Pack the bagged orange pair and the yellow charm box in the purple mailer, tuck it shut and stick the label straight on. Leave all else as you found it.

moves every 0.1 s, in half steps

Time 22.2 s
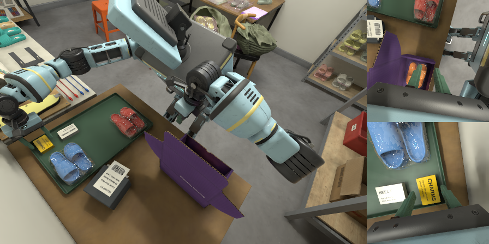C554 R370676335516598487436500423063e394625412 L514622342486598511564500577030e582590294

R500532500
R500528500500500500491
R500516500
R498504498500500500491
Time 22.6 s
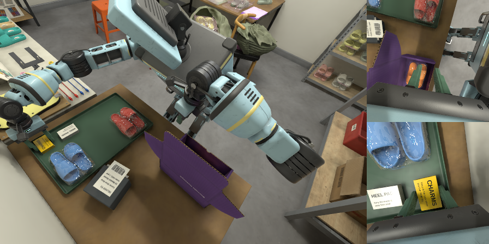C554 R370681335516598487436500423050e395628412 L514622342486598511564500577030e582590294

R497500497
R497500497
hold
hold
hold
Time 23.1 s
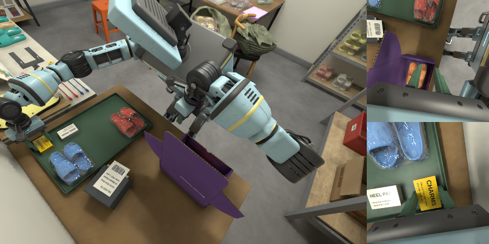C554 R369681334516598487436500423049e395628411 L514622342486598511564500577030e582590294

R504464499e496478507
R510430500e491462510
R520418502e490462516
R531432507e488472524
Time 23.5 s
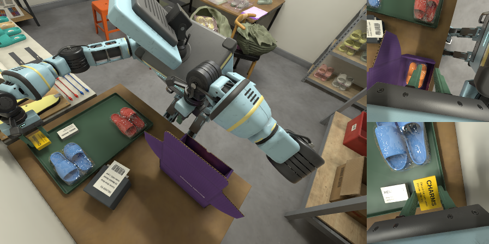C554 R371669335516598487436500423049e394622413 L514622342486598511564500577030e582591294

R555454512
R580476520
R599492526498500498500
R606496528
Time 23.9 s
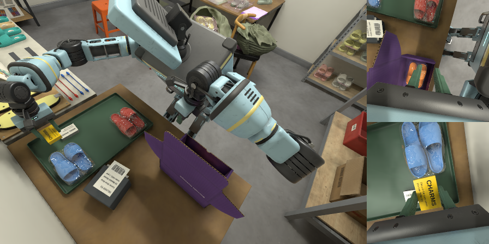C554 R387662339515598486436499423049e389621422 L514622342486598511564500577030e582590294

R608498529e488504534
R608498529e492500525
R608498529501500496500e495498515
R610498529e499504504
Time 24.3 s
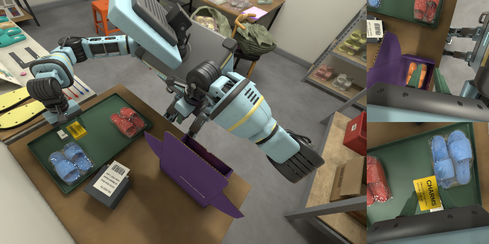C554 R410662345515598486436499423049e387621428 L514622342486598511564500577030e582591294

R610498529e500504498
R603496527e501500494
R564500517
hold
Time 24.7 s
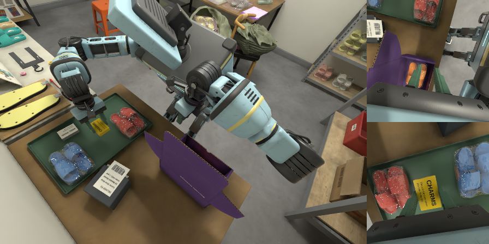C554 R429661351515598486436499423049e388622427 L514622342486598511564500577030e582591294

R502502500
R500500500
hold
R500492498e503504497 L500494500e493504494
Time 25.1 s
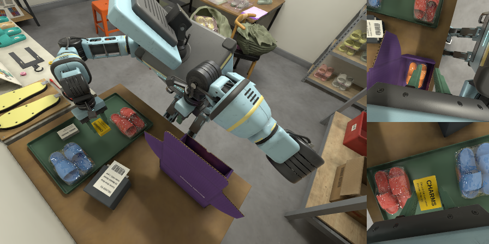C554 R429661351516598487436500423049e388622427 L514622342486598511564500577030e582591294

R500482498e505506497 L500482500e484506490
R500470500e507498495 L500470500e480500489
R500460500e509488496 L502460502e479490491
R500450500500500502500e509478496 L502450502e480480496
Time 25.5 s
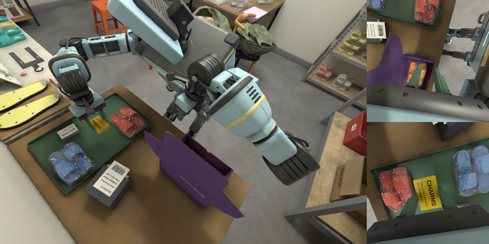C554 R429655351516598486436500423049e389621426 L514616342486598511564500577030e579590292

R500448500e509474496 L500448500498500500500e482476498
R500454500e507474497 L500454500e486476499
R500464500e506476499 L500466500e492478498
R500464500e506474499 L500466500500500500500e494476499
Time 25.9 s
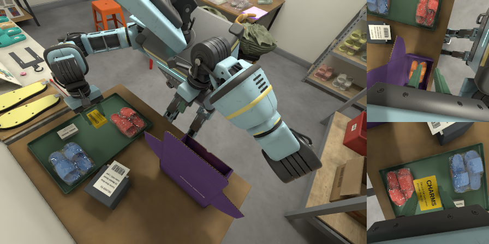C554 R429645351515598486436499423049e391615426 L514606342486599510564501577030e575585292

R500458498e506470499 L500460500e494472501
R500460500e506468499 L500460500e494472501
R500462500e506470501 L500462500e496472501
R500462500e508470502 L500464500e498472502
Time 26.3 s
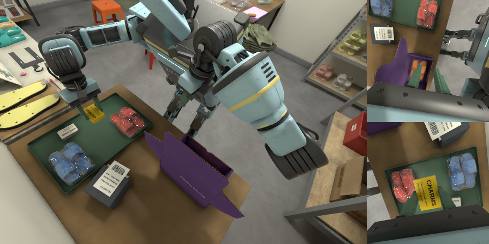C554 R429636351515598486436499423049e392609425 L514597342486598510564501577030e574579292

R500458500e508466502 L500458500e497468503
R500460500e507464504 L500460500e497468503
R500460500e509466504 L500460500e497468503
R500458500498500502500e511462505 L500458500500500502500e501466506
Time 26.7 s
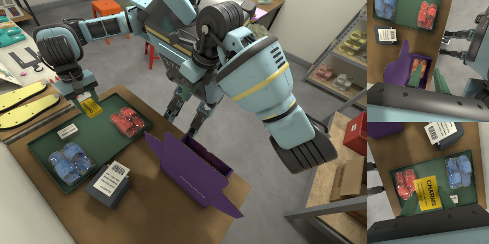C554 R429627351515598486436499423049e394601426 L514589342486599510564501577030e573572293

R500456500e511460505 L500456500e501464506
R500460500500500500500e514464503 L500460500500500500500e498468508
R500468500e516468504 L500466500e500472508
R500478500e517472506 L500478500500500498500e504478509
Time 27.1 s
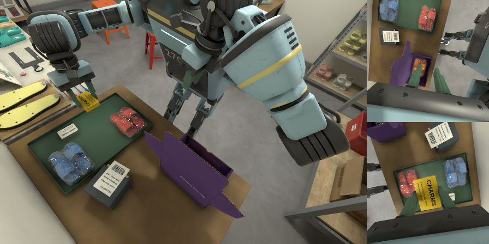C554 R429618351515598485436499423049e397593427 L514580342485598510564502577030e574565294

R500494500502500498500e514492503 L498492498e499494506
R500504500e508506500 L498500498e496506501
hold
L500496500500500500500
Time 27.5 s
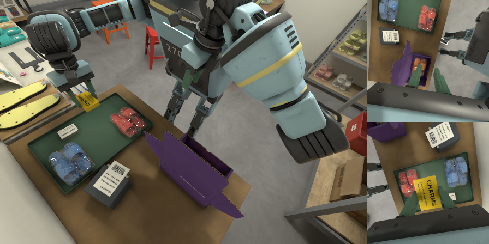C554 R429619351516598487436500423049e399593427 L514579342486598511564501577030e573565295

hold
hold
B500501500
B498503500
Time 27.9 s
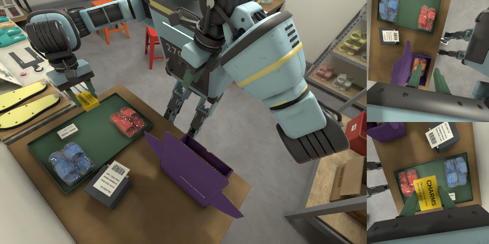C554 R429618351516598487436500423049e399593427 L514579342487598511564500577030e573565295

B496507500
B494511500
B493515500
B491519500
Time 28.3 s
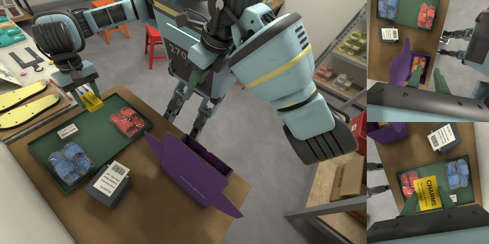C554 R434618350516598486436500423049e404593426 L519579341487599511564500577030e578565294

B489522500
R502498500 B488525500
B486528500
B485531500
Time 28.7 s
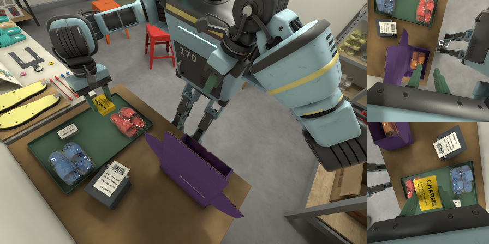C554 R446618347516598486436500423049e415593423 L530579338487599511564500577030e590565291

B484533500
B483535500
B482536500
B481537500
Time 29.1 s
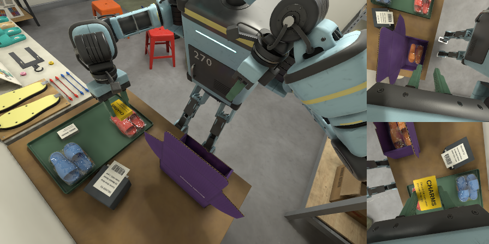C554 R462618343516598487436500423049e432593419 L547579334487599511564500577030e606565287

B481538499
B481539499
B481539500
L500500500 B481538500
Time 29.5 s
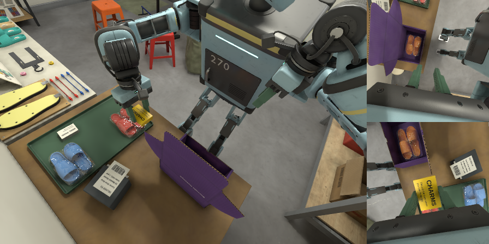C554 R480618338516598486436500423049e450593415 L565579329487598511564500577030e624565283

B481537500
B482536500
B483535500
B484533500
